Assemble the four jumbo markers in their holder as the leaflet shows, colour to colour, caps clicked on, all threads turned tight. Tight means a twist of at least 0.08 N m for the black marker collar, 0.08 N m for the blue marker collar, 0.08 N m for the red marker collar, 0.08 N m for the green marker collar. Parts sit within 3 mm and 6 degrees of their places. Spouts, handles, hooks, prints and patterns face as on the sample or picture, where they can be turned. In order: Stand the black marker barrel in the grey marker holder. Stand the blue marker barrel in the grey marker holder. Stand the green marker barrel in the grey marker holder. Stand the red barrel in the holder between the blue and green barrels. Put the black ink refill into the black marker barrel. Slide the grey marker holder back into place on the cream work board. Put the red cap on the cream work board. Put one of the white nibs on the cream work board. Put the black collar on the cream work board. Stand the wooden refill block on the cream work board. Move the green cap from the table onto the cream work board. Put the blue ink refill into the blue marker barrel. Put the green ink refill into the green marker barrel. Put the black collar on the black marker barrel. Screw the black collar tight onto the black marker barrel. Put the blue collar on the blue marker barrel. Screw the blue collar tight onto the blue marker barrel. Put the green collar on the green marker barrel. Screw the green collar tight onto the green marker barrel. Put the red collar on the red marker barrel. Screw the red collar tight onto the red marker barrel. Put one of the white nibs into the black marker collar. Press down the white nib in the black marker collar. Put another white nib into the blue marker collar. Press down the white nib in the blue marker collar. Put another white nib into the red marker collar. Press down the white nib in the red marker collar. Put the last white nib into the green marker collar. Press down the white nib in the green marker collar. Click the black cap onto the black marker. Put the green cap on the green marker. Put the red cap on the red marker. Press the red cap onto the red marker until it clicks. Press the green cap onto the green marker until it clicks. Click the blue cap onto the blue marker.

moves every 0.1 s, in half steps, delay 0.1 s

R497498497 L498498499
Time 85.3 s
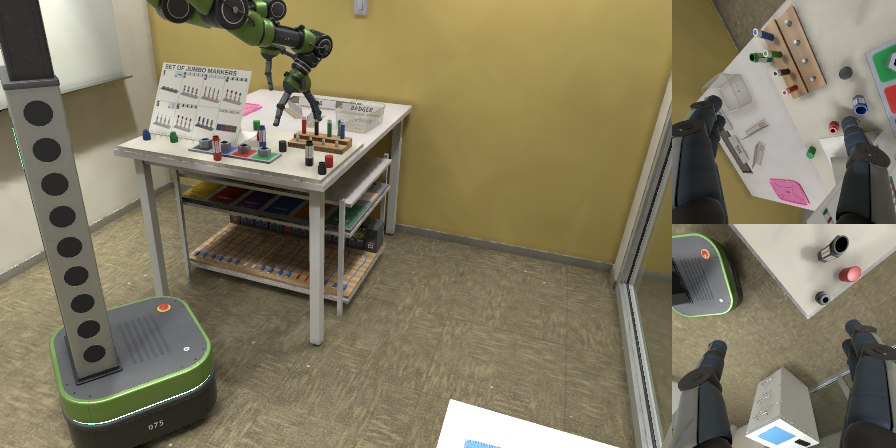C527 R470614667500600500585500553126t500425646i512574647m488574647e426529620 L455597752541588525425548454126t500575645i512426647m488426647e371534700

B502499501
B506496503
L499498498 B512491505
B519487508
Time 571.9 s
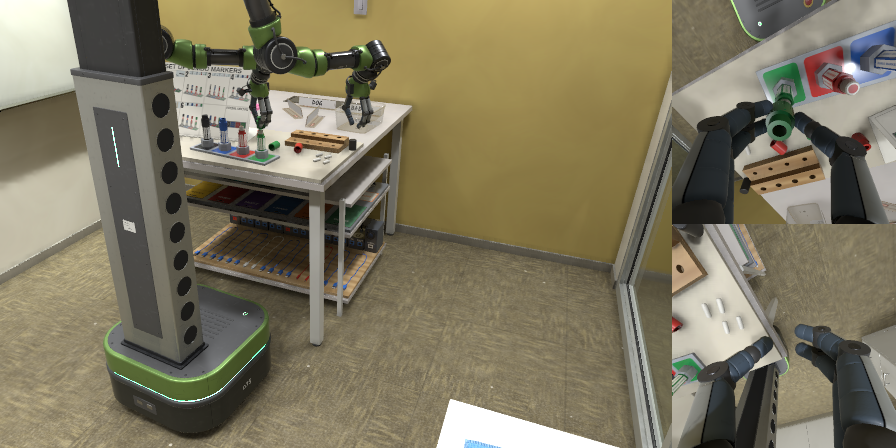C527 R519623693500600500575500433024t500479645i512520647m488520647e457560639 L434630715502600498439503579021t500518645i512479647m488479646e361560682

L497500503501500502500
L495504504499500502500
L495506504
L494508502
L496514501
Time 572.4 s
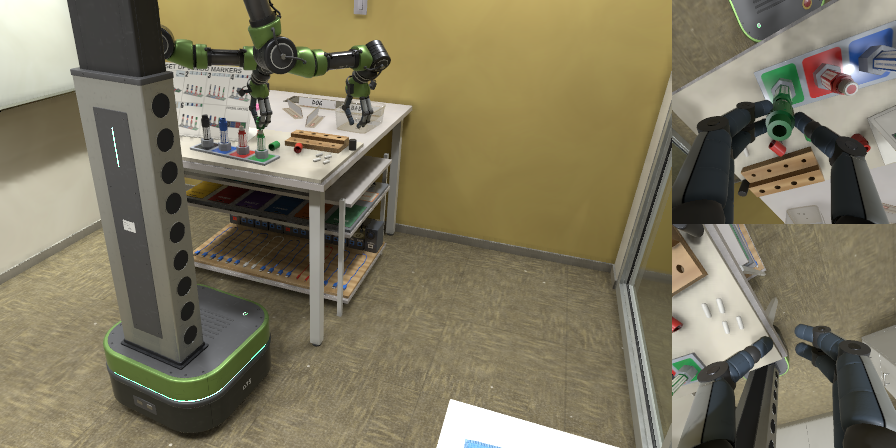C527 R519623693500600500575500433024t500479645i512520647m488520647e457560639 L433631715500600497439503579021t500518645i512479647m488479646e361560682

L498520501
L498522499
L498522499
L498518499
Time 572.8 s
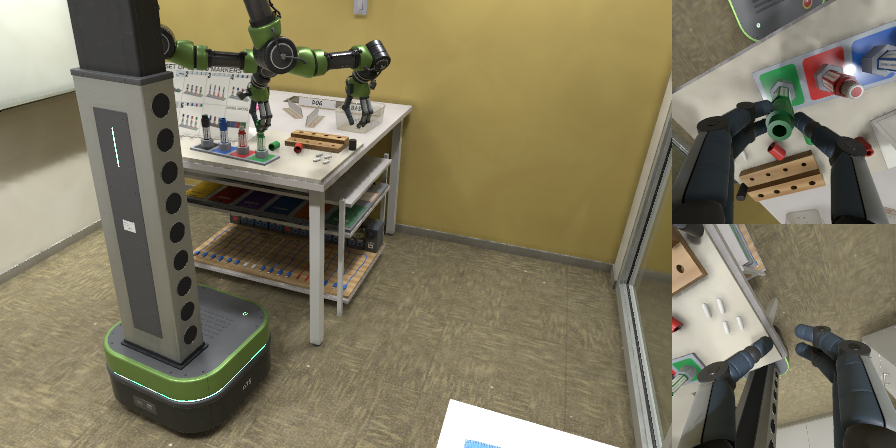C527 R519623693500600500575500433024t500479645i512520647m488520647e457560639 L433634715500600497439503579021t500518645i512479647m488479646e362560683

L498516499500504500500
L498510501500524500500
L498506501500548500500
L498502501500578500500
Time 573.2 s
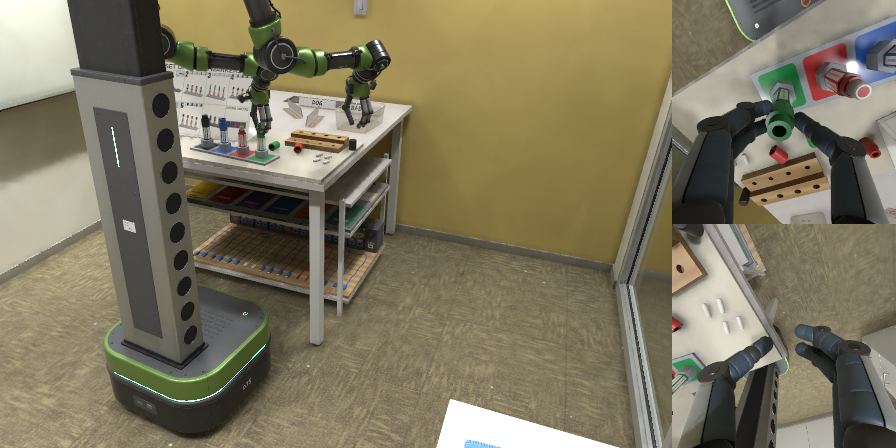C527 R519623693500600500575500433024t500479645i512520647m488520647e457560639 L434637715500600497444503583021t500518645i512479647m488479646e362560683

L500502500500598500500
L500502500502612499500
L500502500502618499500
L500502500501620498500
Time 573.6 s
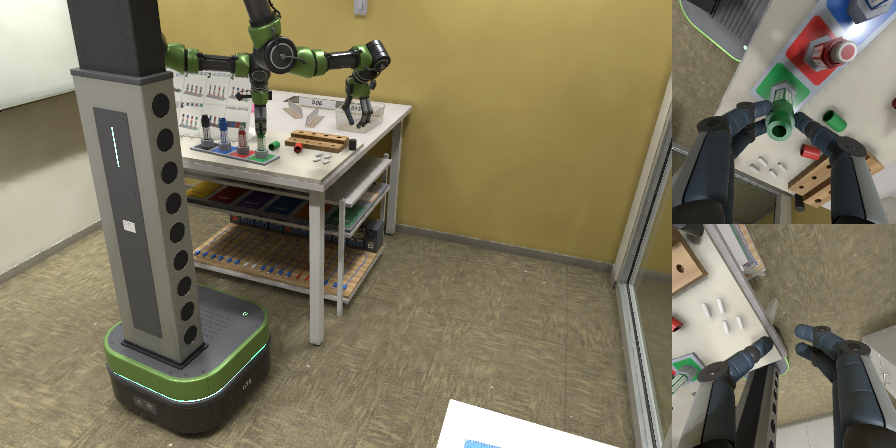C527 R518623693500600500575500433024t500479645i512520647m488520647e457560639 L434637715498600497494503600021t500518645i512479647m488479646e355562681

L502502499501620498500
L502502499501618498500
L501502498501616498500
L499502498501604498500
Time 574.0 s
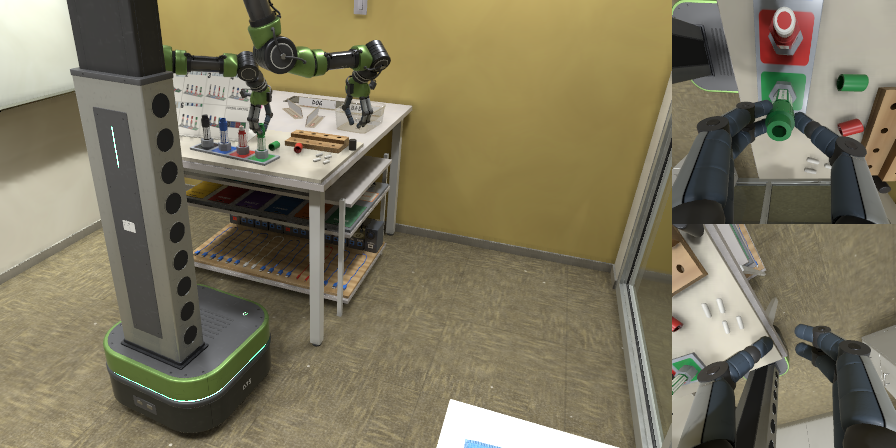C527 R518623693500600500575500433024t500479645i512520647m488520647e457560639 L435637715497600498557503582021t500517645i512479647m488479646e346564679

L499502498501588498500
L500502500501558498500
hold
hold
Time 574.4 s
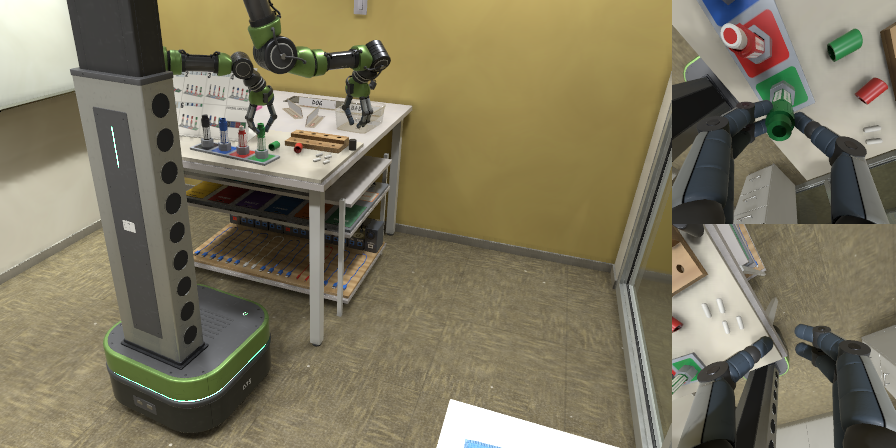C527 R518623693500600500575500433024t500479645i512520647m488520647e457560639 L435637715497600500588503548021t500517645i512479647m488479646e341564678

hold
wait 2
Lt500495499i500505499m500505499
L498502499500498500500t500499500i500501500m500501500
L498502499500496500500t500502500i500498500m500498500
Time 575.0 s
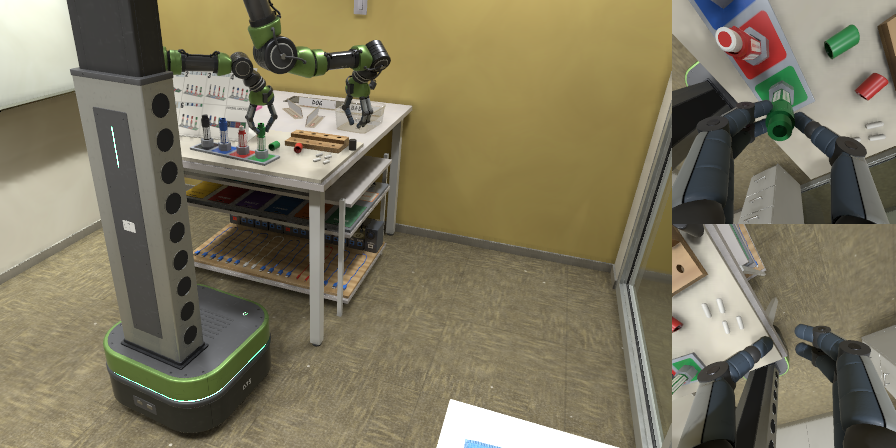C527 R519623693500600500575500433024t500479645i512520647m488520647e457560639 L435637715497600500589502546022t500518646i512479647m488479646e341564678

L498502499499490502500t500503500i500497500m500497500
L496500501492472508500t500504500i500496500m500496500
L496498501484448517500t500507500i500495500m500495500
L497494503475414521500i500498500
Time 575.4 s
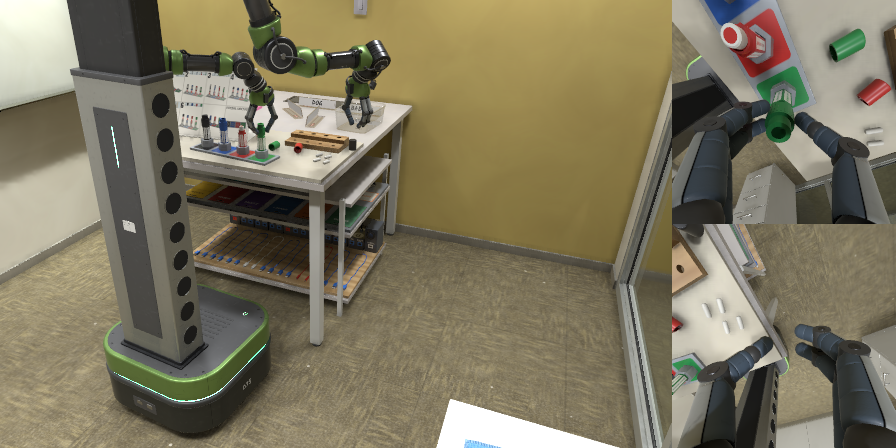C527 R519623694500600500575500433024t500479645i512520647m488520647e457560639 L435637715495600498584506554029t500521646i512476647m488476646e342564679

L497492503473388522500m500498500
L495492504477370515500m500502500
L492494502488362508500m500502500
L490498501497360503500
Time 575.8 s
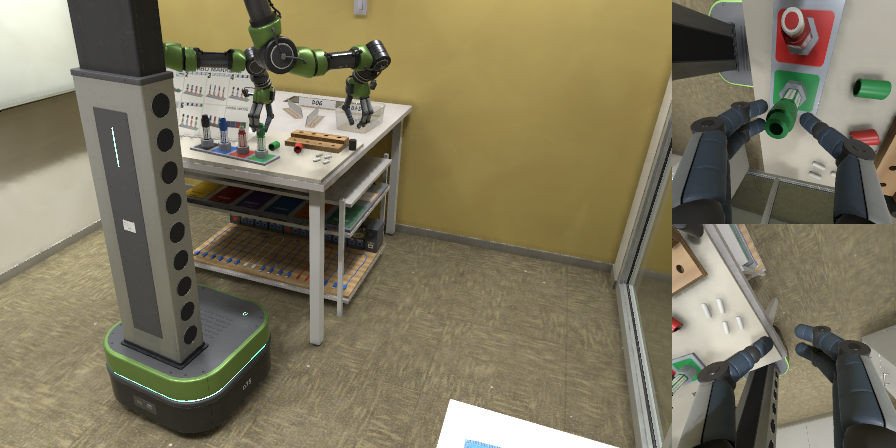C527 R519624694500600500575500433024t500479645i512520647m488520647e457560639 L434637715491597478537524590036t500526646i512474647m488474646e352562682

L492498500500360500500
L491500498502360499500
L493498498502360499500
L493498498501360502500
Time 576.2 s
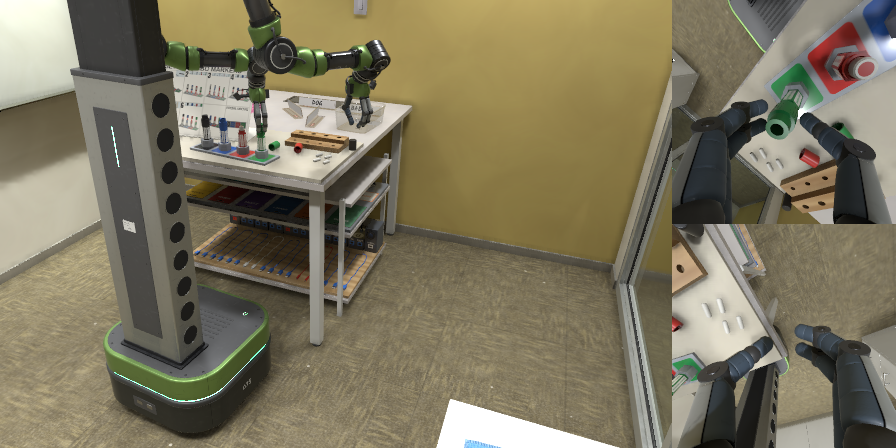C527 R518623693500600500575500433024t500479645i512520647m488520647e457560639 L433636715510597477462525589035t500527646i512474647m488475646e354562683

L495498495501360502500
L495500495501360502500
L494500493500360500500
L494498493500360500500
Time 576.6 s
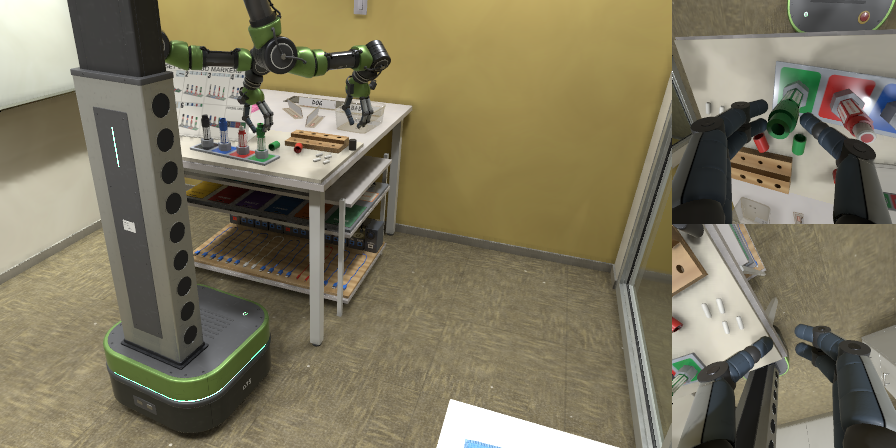C527 R519623694500600500575500433024t500479645i512520647m488520647e457560639 L433636715523597491409524535035t500527646i512474647m488475646e357561684

L496498493500360500500
L498498494498360501500
L501500496498360501500
L501500496498360501500
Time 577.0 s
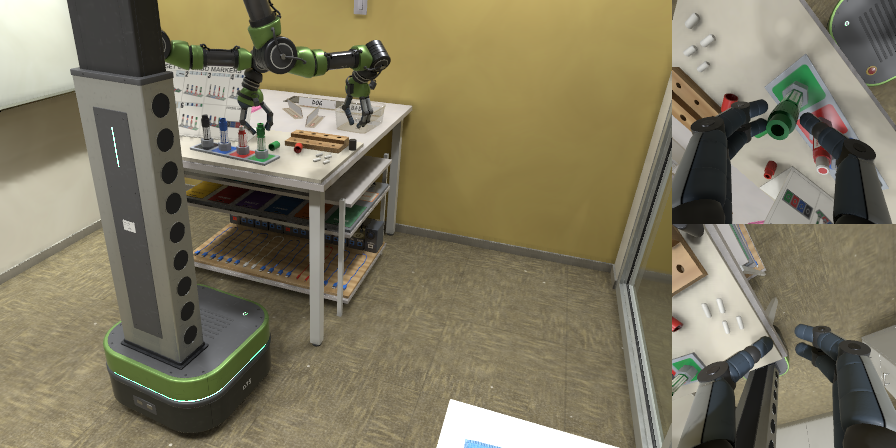C527 R518623693500600500575500433024t500479645i512520647m488520647e457560639 L434636714523597510412525460035t500527646i512474647m488475646e357561685

L501498496498360501500
L501498496498360501500
L501498496498360501500
L501498498500360500500
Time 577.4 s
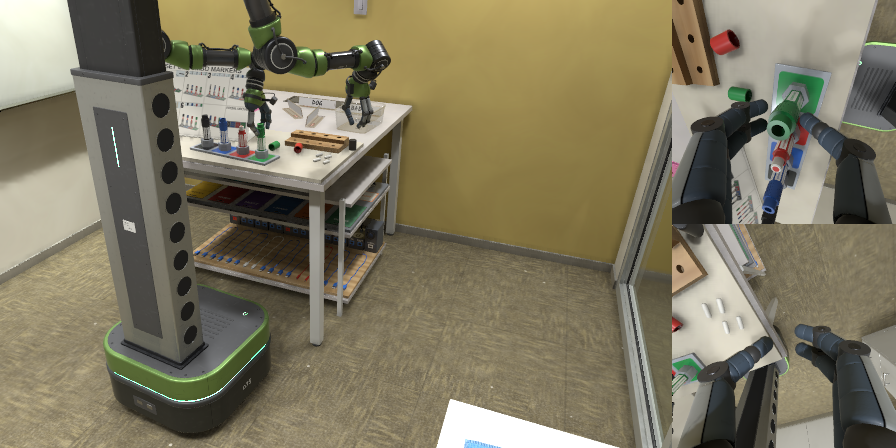C527 R519623694500600500575500433024t500479645i512520647m488520647e457560639 L434636714509597523467525409035t500527646i512474647m488475646e357561685

L502498499500360500500
L502498499500360500500
L502500501499360498500
L502500501499360498500
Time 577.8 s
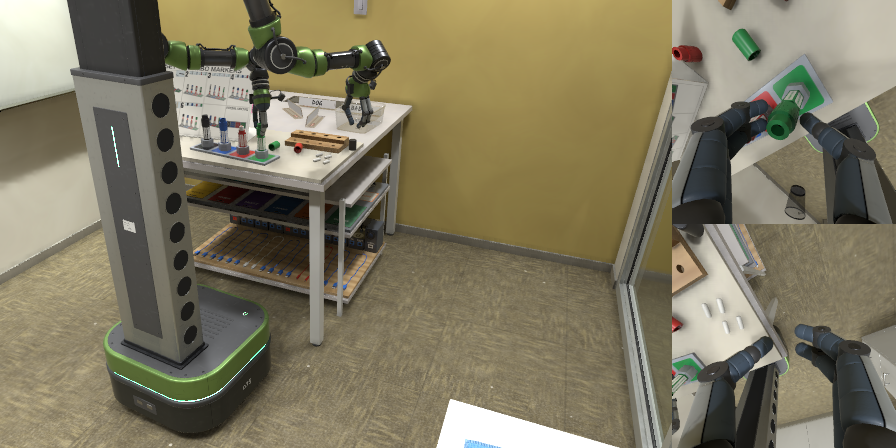C527 R519623693500600500575500433024t500479645i512520647m488520647e457560639 L434636714489597522542525413035t500527646i512474647m488475646e355561684

L503498503499360498500
L501498504499360498500
L501498504499362498500
L501500502499380498500
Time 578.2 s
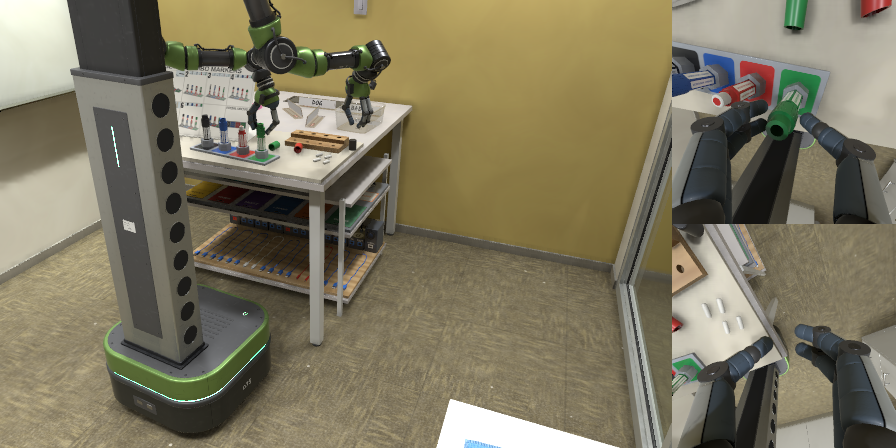C527 R519623693500600500575500433024t500479645i512520647m488520647e457560639 L435636715476597508592525469035t500527646i512474647m488475646e353562684

L501498502501404498500
L500498500501440498500
hold
hold
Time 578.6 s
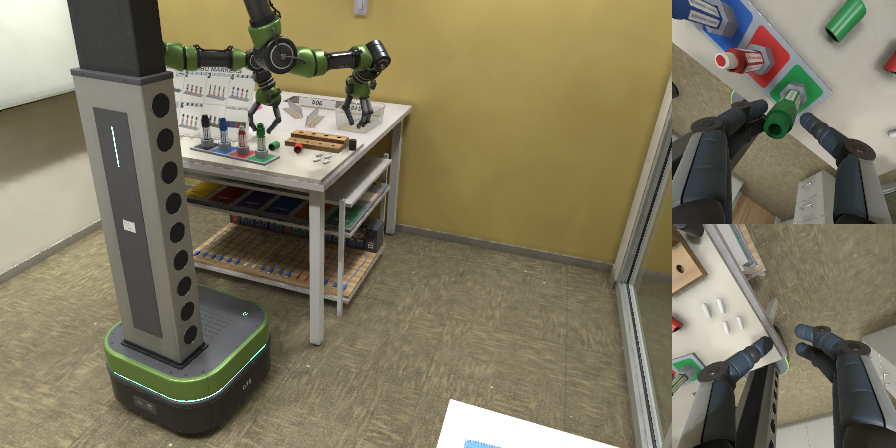C527 R519623693500600500575500433024t500479645i512520647m488520647e457560639 L435636715476597496595524518035t500527646i512474647m488475646e352562683

hold
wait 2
Lt500494500i500506500m500504501
Lm500504501
L496500499500502500500i500506500m500505500
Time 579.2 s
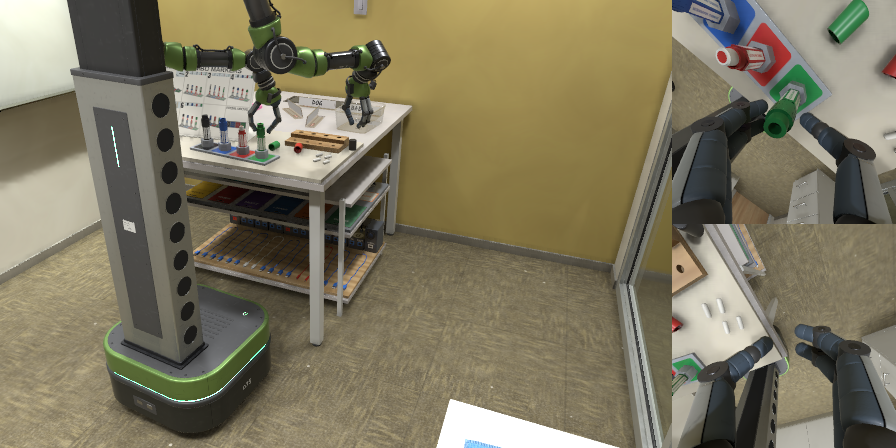C527 R519623693500600500575500433024t500479645i512520647m488520647e457560639 L435636715477597495595524520034t500526646i512475647m488475647e352562683

Lt500494500i500506500m500506500
L496500499500502500500t500499500i500501500m500506500
L498498499500506500500t500498499i500502499m500502499
L498500499500526500500t500494498i500505498m500504498
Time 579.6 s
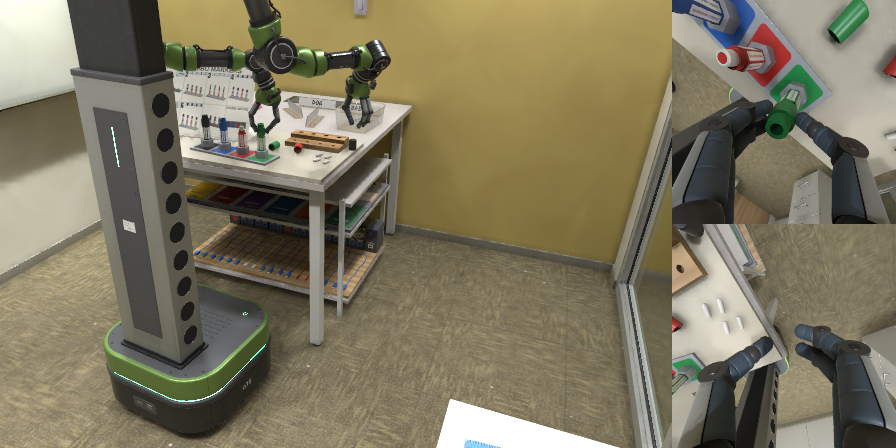C527 R519623693500600500575500433024t500479645i512520647m488520647e457560639 L435636715477597495595524519024t500521646i512480648m488479648e352562683

L499500496500550500500t500489496i500508497m500506497
L498500494500584500500t500488496i500509497m500508497
L498498492500612500500i500509497m500509497
L496498493500630500500
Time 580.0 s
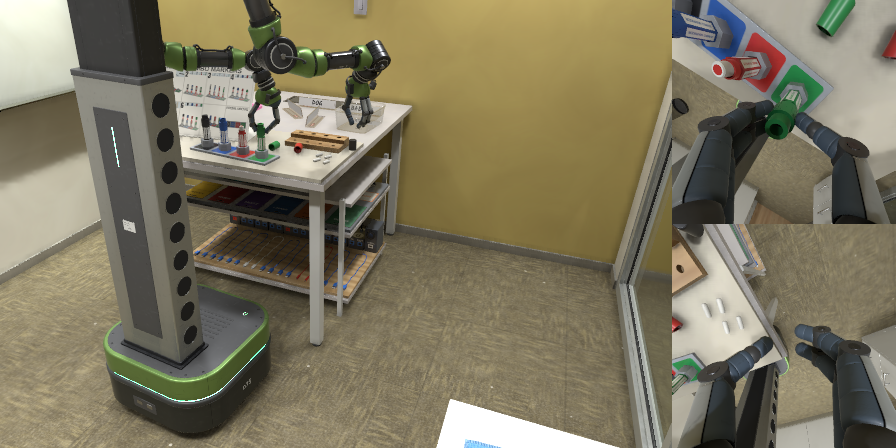C527 R519623693500600500575500433024t500479645i512520647m488520647e457560639 L435637714476597501597524497023t500520645i512480647m488480647e352562683

L496498493500636500500i500509497
L494498493498638501500
L492500494498640501500
L493500496498640501500
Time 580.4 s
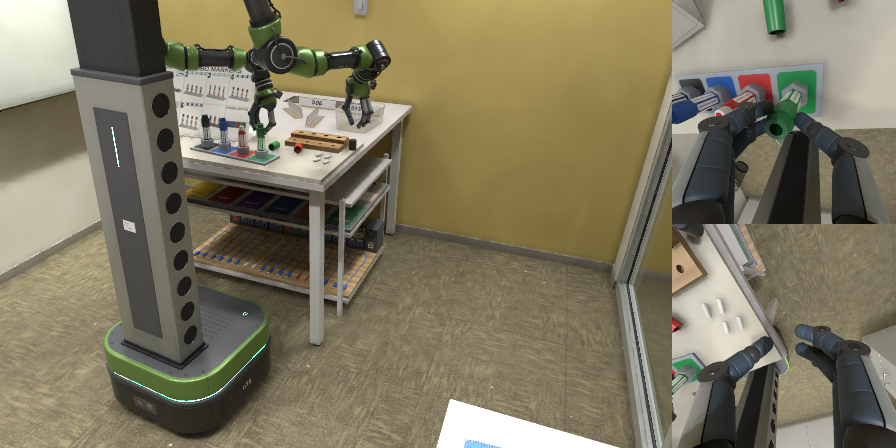C527 R519623693500600500575500433024t500479645i512520647m488520647e457560639 L435637714482597518569525432022t500520645i512481647m488480647e353562684

L491500496498640499500
L491498498500640500500
L492498500500638500500
L492500500500638500500
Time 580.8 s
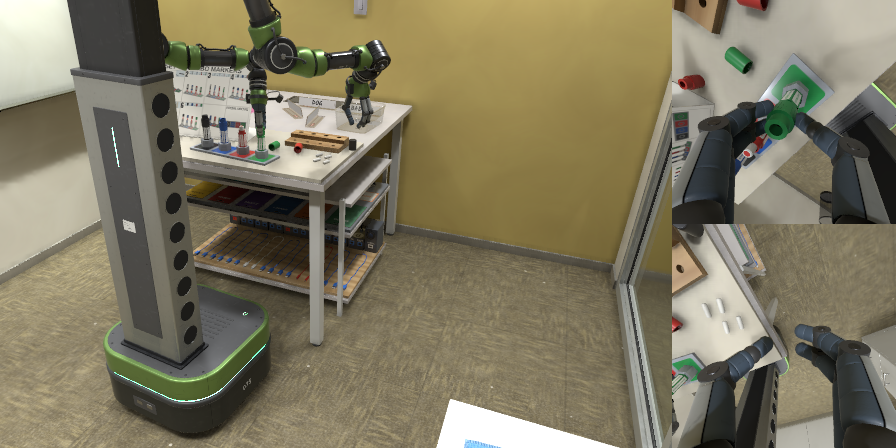C527 R519623693500600500575500433024t500479645i512520647m488520647e457560639 L434637714500597525500525403022t500520645i512481647m488480647e355561685

L492500502498638501500
L492500502501640502500
L493500504501640502500
L495500504501640502500
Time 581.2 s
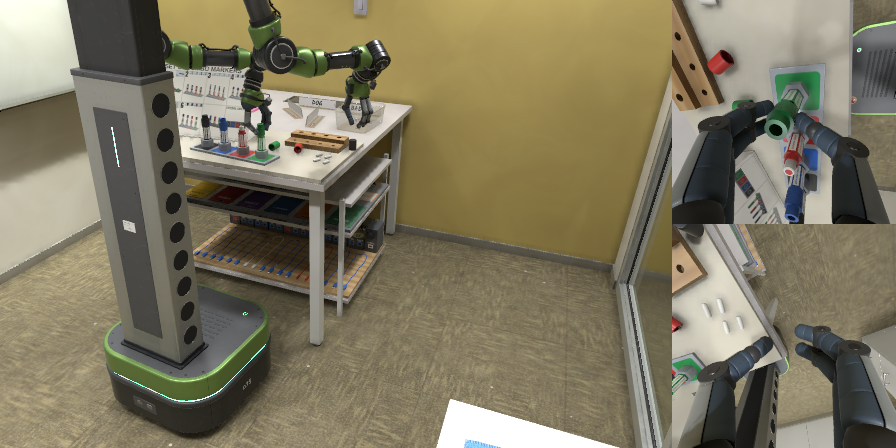C527 R519623693500600500575500433024t500479645i512520647m488520647e457560639 L433637714518597517431525432022t500520645i512481647m488480647e357561685

L495498505500638500500
L497498505500638500500
L497500505500640500500
L499500504500640500500
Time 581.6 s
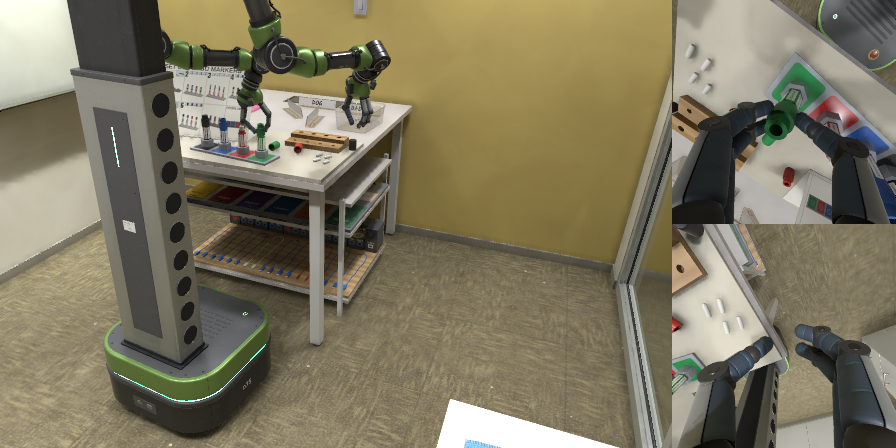C527 R519623693500600500575500433024t500479645i512520647m488520647e457560639 L433637715525597500403525501022t500520645i512481647m488480647e357561685

L499500504502640499500
L501500504502640499500
L501500504502640499500
L502500501502640499500
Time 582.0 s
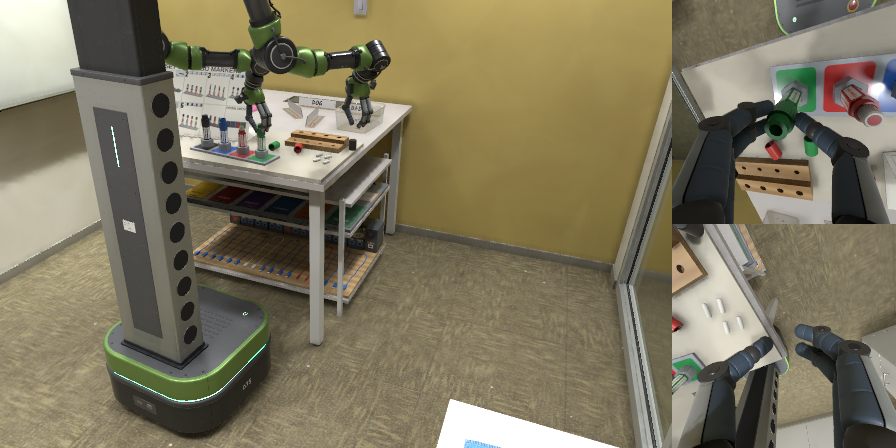C527 R519623694500600500575500433024t500479645i512520647m488520647e457560639 L433637715517597482433525569022t500519645i512481647m488480647e356561684

L502500501502640499500
L504500501502638499500
L504500499502638499500
L503500497500638500500
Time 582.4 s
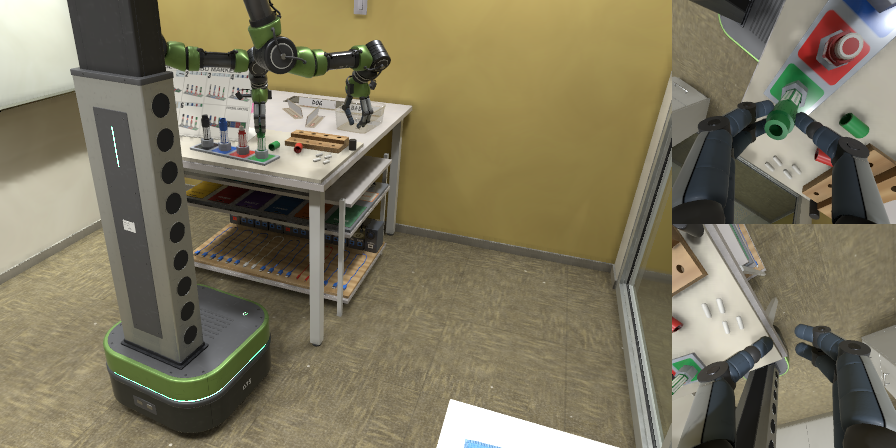C527 R519623693500600500575500433024t500479645i512520647m488520647e457560639 L434637715499597475502525597022t500519645i512481646m488480647e354562683

L503500497500636500500
L501500498501618498500
L501500498501594498500
L499500498501560498500
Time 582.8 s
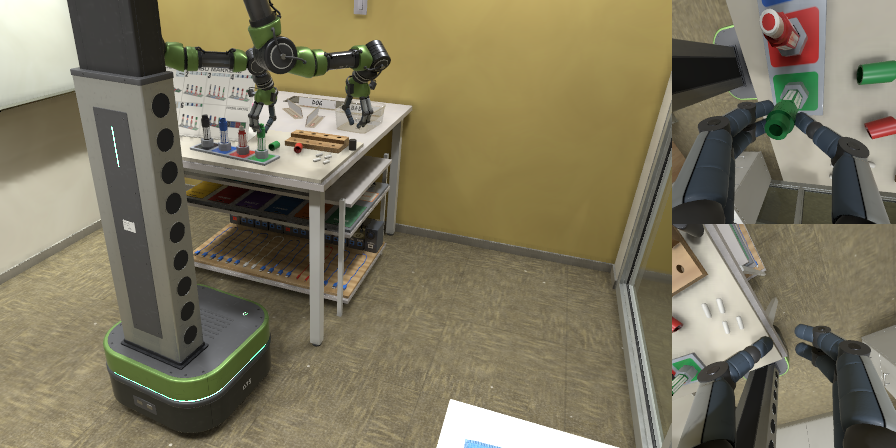C527 R519623693500600500575500433024t500479645i512520647m488520647e457560639 L435637715482597483568525569022t500519645i512481646m488480647e353562683

hold
hold
hold
hold
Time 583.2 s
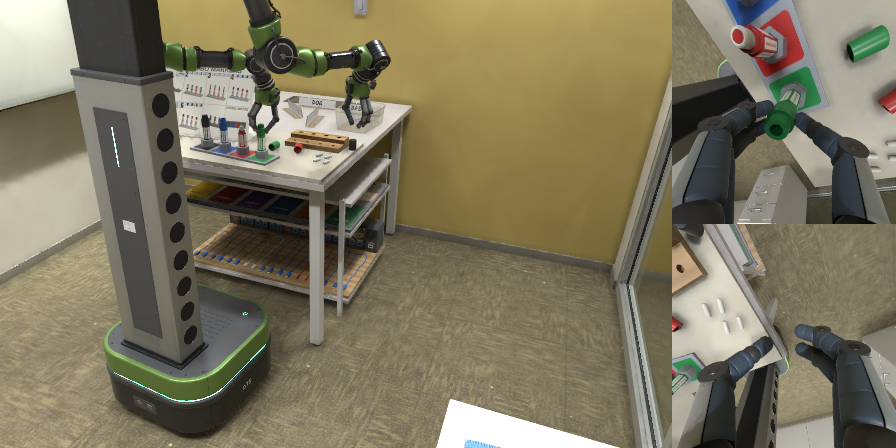C527 R518623693500600500575500433024t500479645i512520647m488520647e457560639 L435637715479597488584524549022t500519645i512481646m488480647e352562683

hold
Lt500495499i500505499m500505499
L498498501500498500500t500501500i500501500m500501500
L498498501500496500500t500502500i500498500m500498500
L498500501500490500500t500503500i500497500m500497500
L496500501500472500500t500503500i500496500m500496500
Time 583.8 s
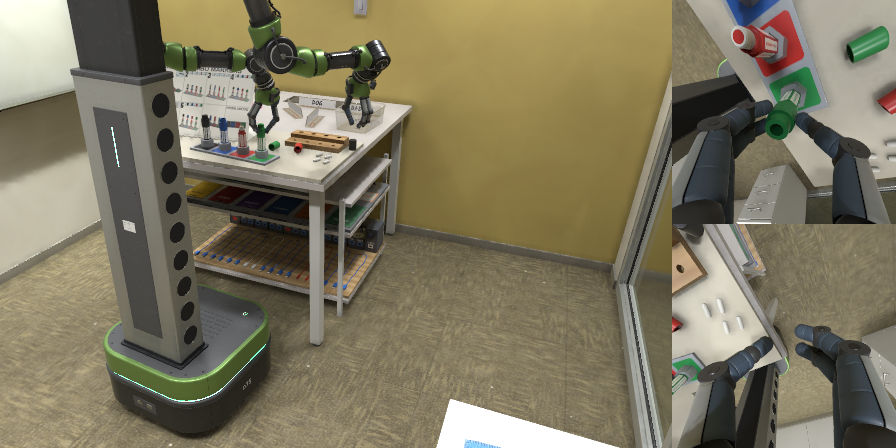C527 R519623693500600500575500433024t500479645i512520647m488520647e457560639 L435637715479597488583524550026t500521645i512479647m488479647e352562683

L494498502498448501500t500503500m500496500
L492498500498416501500t500503500i500497500m500498500
L492498502500388500500
L492498502500372500500
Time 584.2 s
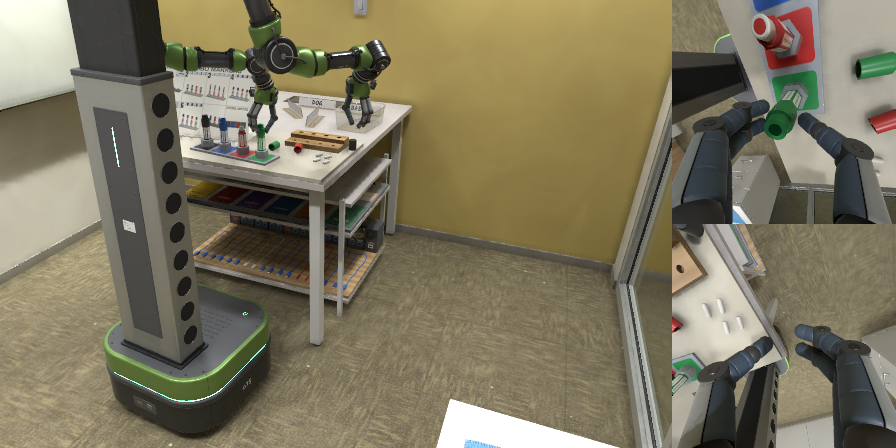C527 R519623694500600500575500433024t500479645i512520647m488520647e457560639 L434637715484597481563525573032t500525645i512476647m488475647e353562683

L492498502502364499500t500501500
L492498500502362499500
L492500500502360501500
L493500498501360502500
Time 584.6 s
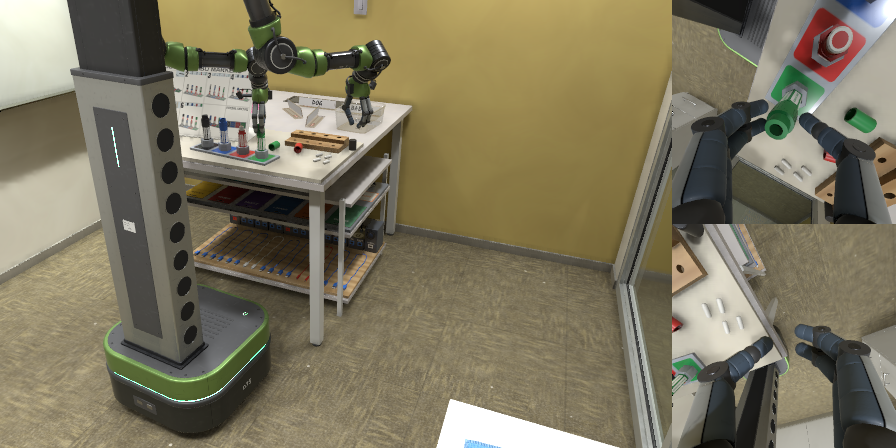C527 R519623693500600500575500433024t500479645i512520647m488520647e457560639 L434637715502597475495525597034t500526645i512475647m488475647e354562683

L493498498501360502500
L493498496500362500500
L495498495500362500500
L495500495500362500500
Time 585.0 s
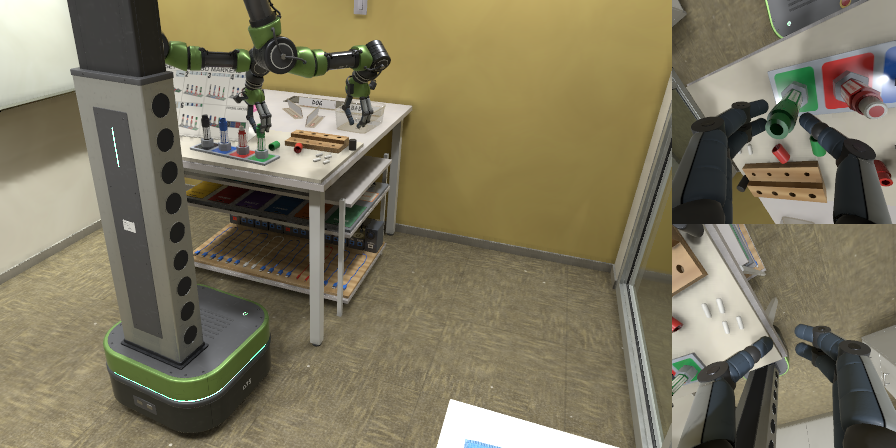C527 R519623693500600500575500433024t500479645i512520647m488520647e457560639 L433637715519597483428525564034t500526645i512475647m488475647e356561684

L496498495501362502500
L495498495501362502500
L496498495501362502500
L498500494500362500500
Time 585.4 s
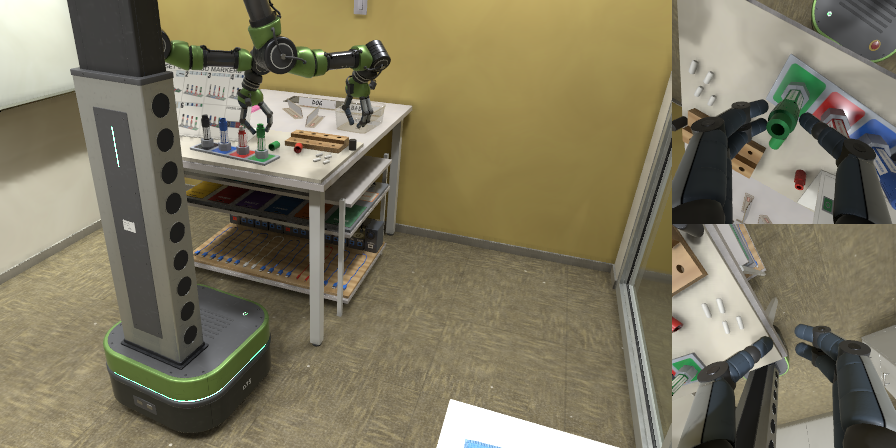C527 R519623693500600500575500433024t500479645i512520647m488520647e457560639 L433637714525597502403525494034t500526645i512475647m488475647e357561684

L498500494498360501500
L500498494498360501500
L500498494498360501500
L501498496500362500500
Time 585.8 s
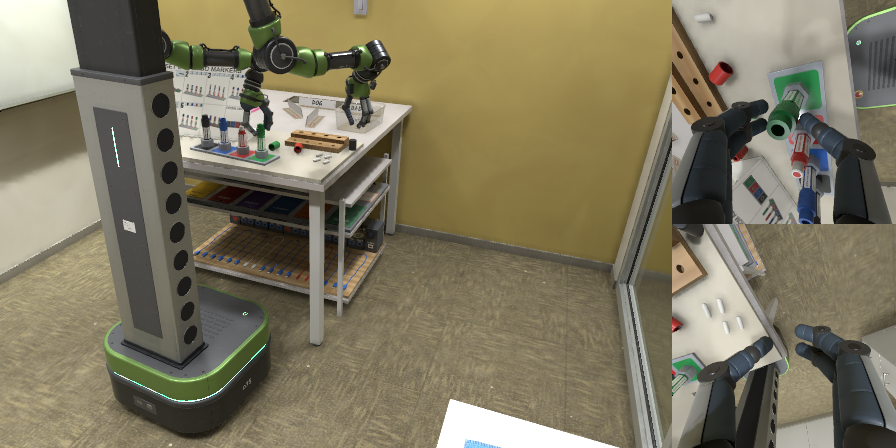C527 R519623693500600500575500433024t500479645i512520647m488520647e457560639 L434637714516597519436525427034t500526645i512475647m488475647e357561685

L501500498500362500500
L501500498500362500500
L504498499498360499500
L502498499499360498500
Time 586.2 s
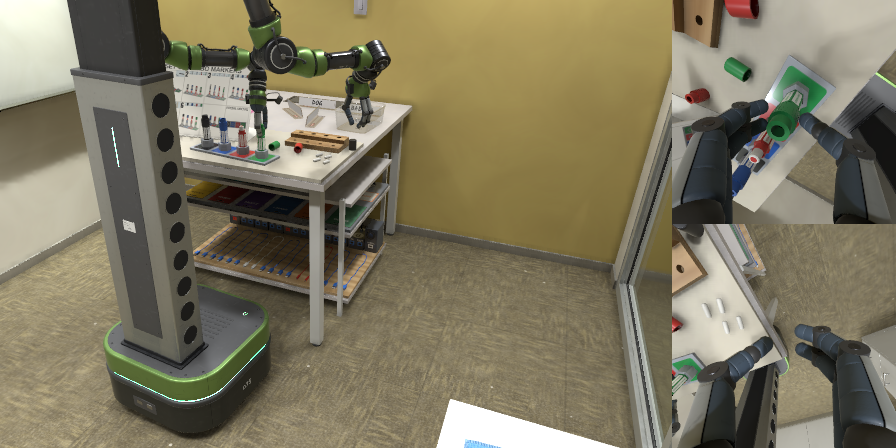C527 R519623693500600500575500433024t500479645i512520647m488520647e457560639 L434637714498597525506525403034t500526645i512475647m488475647e356561685

L502498501499360498500
L502498501499362498500
L503498503499362498500
L501498504499362498500
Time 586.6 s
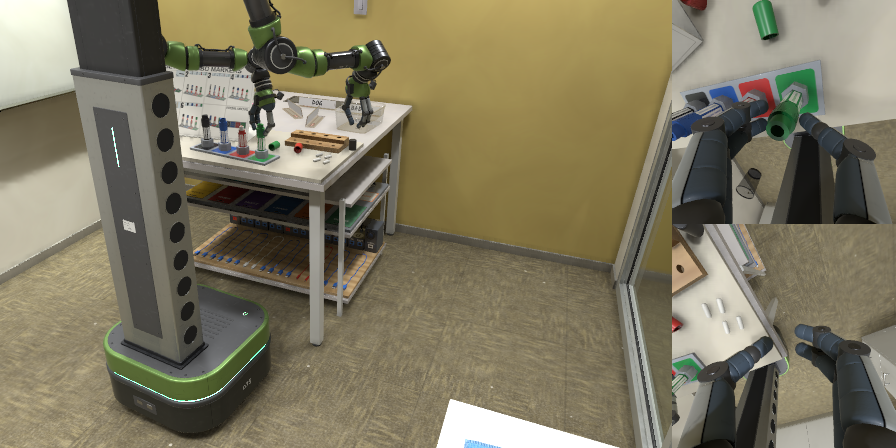C527 R519623693500600500575500433024t500479645i512520647m488520647e457560639 L435637714481597516573525436034t500526645i512475647m488475647e354562684

L501500504499364498500
L501500502499382498500
L501498502499406498500
L498498501501440498500
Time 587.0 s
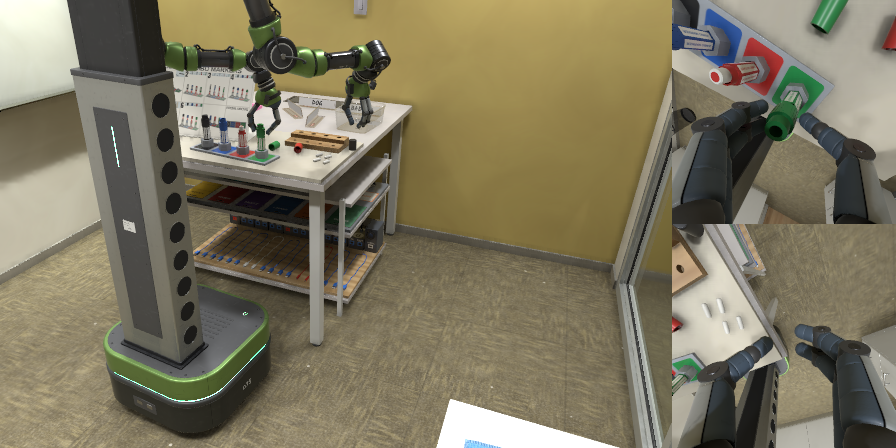C527 R519623693500600500575500433024t500479645i512520647m488520647e457560639 L435637715475597499597525501034t500526645i512475647m488475647e353562683

hold
hold
L498498499500498500500
hold
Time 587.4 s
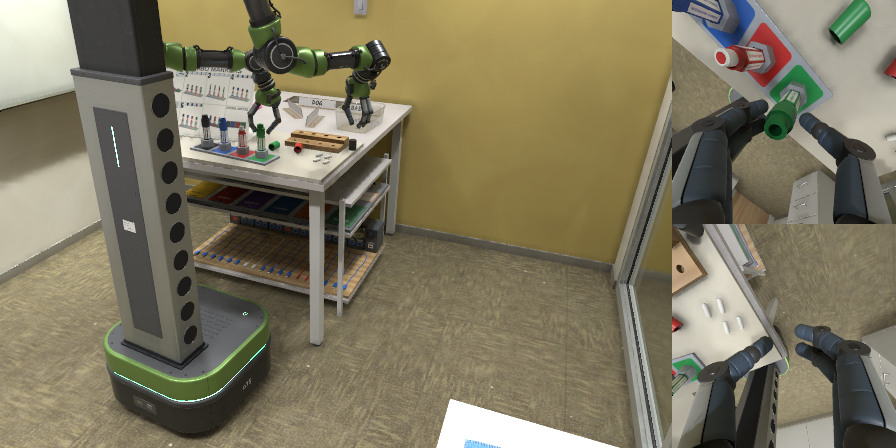C527 R519623693500600500575500433024t500479645i512520647m488520647e457560639 L435637715477597495595524520034t500526645i512475647m488475647e352562683

hold
Lt500495500i500506500m500506500
hold
L498500499500502500500t500495500
Lt500495500i500506500m500506500
L498500499500502500500t500500499i500506500m500501500
